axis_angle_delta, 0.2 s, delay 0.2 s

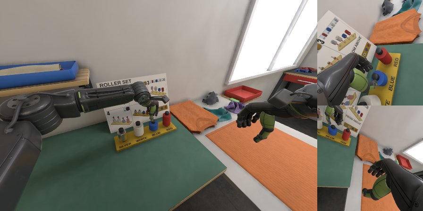R 379 -300 231, -1 0 -100, 100 9 -1, 49, tips 14 15 124, 21 79 125, 4 79 125, -13 80 122, -28 81 110. L 603 28 119, 1 0 -100, -95 31 -1, 34, tips 15 -22 124, 21 -71 125, 4 -71 125, -12 -72 122, -28 -74 109. Base. Head 0 32. Camera 111 -1 494, 85 0 -52, 0 -100 0

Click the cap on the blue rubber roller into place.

right position: 0.0 0.0 0.0; gripper: 5.0; thumb: 0.0 0.0 0.0; index: 0.0 0.0 0.0; middle: 0.0 0.0 0.0; ring: 0.0 0.0 0.0; little: 0.0 0.0 0.0
left position: 0.0 0.0 -0.5; thumb: 0.0 0.0 0.0; index: 0.0 0.0 0.0; middle: 0.0 0.0 0.0; ring: 0.0 -0.1 0.0; little: 0.0 0.0 0.0
base: 0.0 0.0 0.0
head: 0.2 0.0
